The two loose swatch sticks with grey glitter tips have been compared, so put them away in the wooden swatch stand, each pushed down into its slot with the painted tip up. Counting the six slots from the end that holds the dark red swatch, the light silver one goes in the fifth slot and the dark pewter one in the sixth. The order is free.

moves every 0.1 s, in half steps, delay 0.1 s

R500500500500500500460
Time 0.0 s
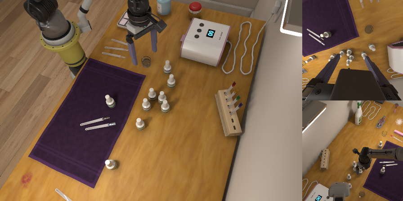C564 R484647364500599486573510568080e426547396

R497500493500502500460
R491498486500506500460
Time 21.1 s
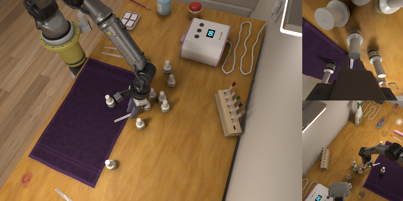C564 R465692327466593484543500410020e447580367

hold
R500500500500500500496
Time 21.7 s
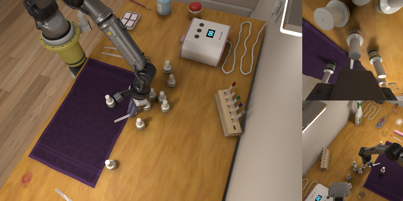C564 R465691327466593485542500409010e446580367

R497458495500516498500
R495448493503526496500
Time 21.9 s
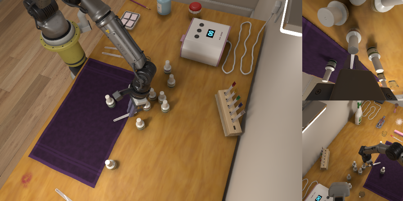C564 R465687327466593486537500407010e445578367

R502446492505532495500
R505450495507534493500
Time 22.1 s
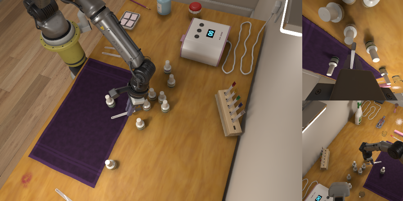C564 R465681326467594492526501403010e443575366

R511454498508534491500
R518456500509532487500
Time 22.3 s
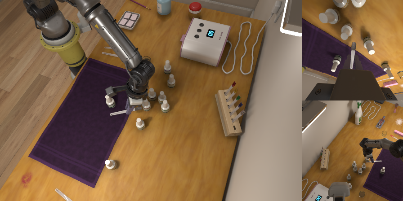C564 R466676326469595499513503401010e441573365

R529458498511530484500
R537462497512528480500
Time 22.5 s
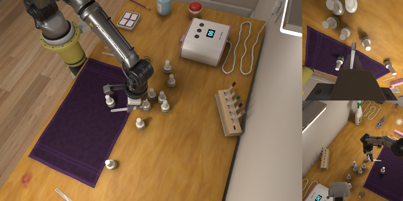C564 R469671325475597506502507400010e439572364

R547464497513524478500
R558466497513520474500
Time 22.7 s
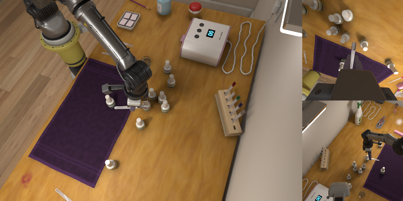C564 R474667325484598512493511401010e438571362

R566468495512516470500
R573470492511514467500
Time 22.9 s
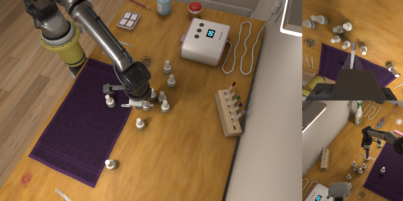C564 R481663325496598518489517402010e437571361

R579474491509510467500
R582474490507506465500
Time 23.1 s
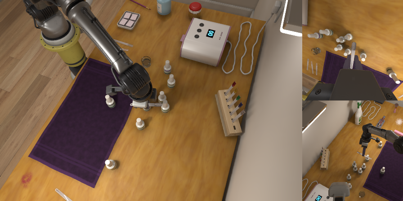C564 R490661324509597521487522403010e437572359

R584476486505502462500
R585478484503502464500
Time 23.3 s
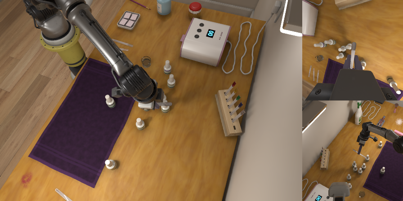C564 R499658322522595523489526404010e437574358

R587480485499500463500
R587480485497498463500
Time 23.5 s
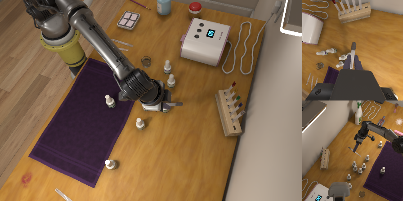C564 R508655320535591523493527404010e439576357

R587482483495498462500
R585484480493500464500
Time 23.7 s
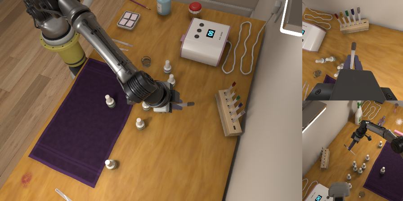C564 R518653318547586522497526403010e440579356

R585488480491498464500
R585492480491498464500
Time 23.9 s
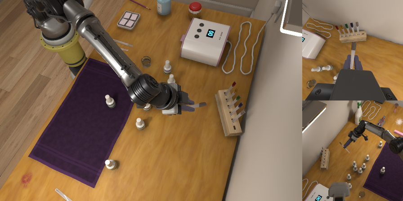C564 R527652316558579519501523403010e442583355

R584496480489500465500
R582498480486500467500
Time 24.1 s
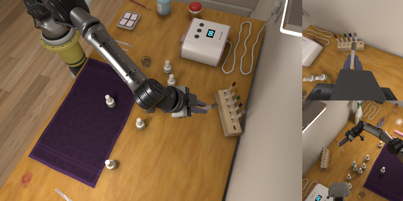C564 R536652314568572516504518402010e444587354

R581506482486500467500
R579514481485500464500
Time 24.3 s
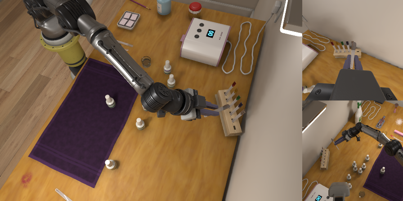C564 R545652312576564513507512401010e447593353

R576524485485500464500
R572534488488500467500
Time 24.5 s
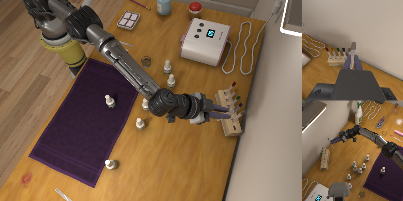C564 R554654310584554510508505400010e450601352

R560542496491500472500
R542544502496498477500
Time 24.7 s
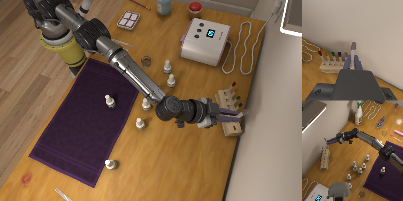C564 R560659309589545508509501400010e452612352

R524536503499498485500
R512524502
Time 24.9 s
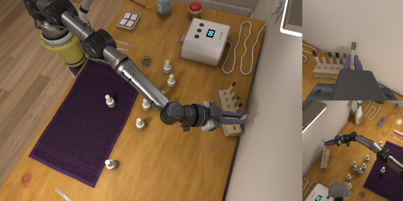C564 R563663310591540509509500400010e454620351

R506510501500500498500
hold
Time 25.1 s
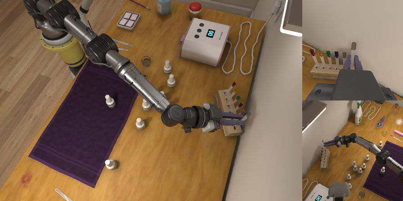C564 R564665310592539509509500400010e454622351

hold
hold
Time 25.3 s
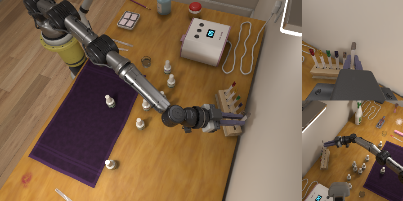C564 R564665310592539509509500400010e454622351

hold
R498504502
R498510500
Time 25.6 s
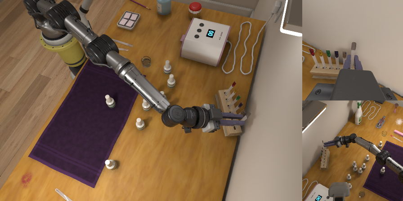C564 R564665310592539509509500400010e454622351

R500512500
R500512500
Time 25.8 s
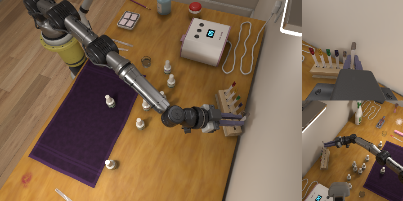C564 R564666310592539509509500400010e454623351

R500512500
R500512500
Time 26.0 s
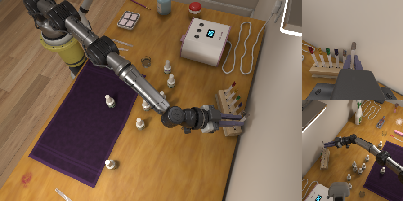C564 R564668310592539509509500400010e454624351

R500510500
R498510500
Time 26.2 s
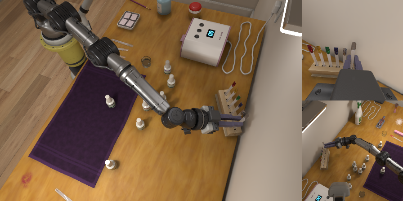C564 R564669310592539509509500400010e454625351

R498512500
R500512500
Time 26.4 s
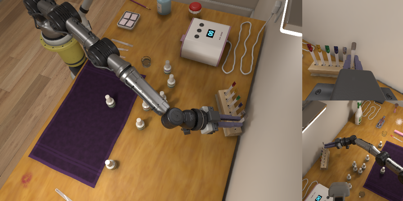C564 R563670310592539509510500400010e454626351

R500512500
R500512500
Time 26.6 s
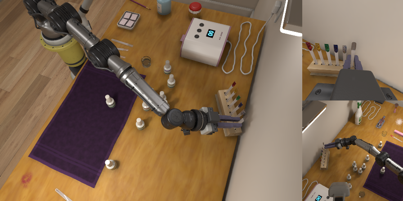C564 R563671310592539509510500400010e454627351

R500512500
R500510500
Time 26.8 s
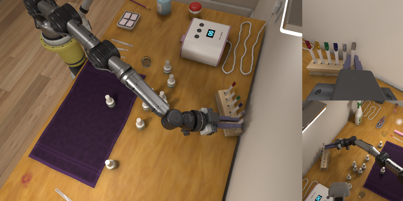C564 R563673310592539509509500400010e454628351

R500510500
R498512500
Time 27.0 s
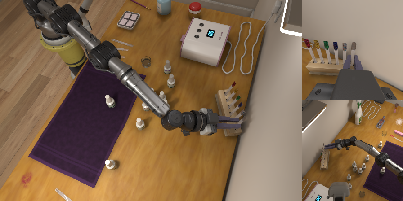C564 R563674310592539509509500400010e454629351

R498510500
hold
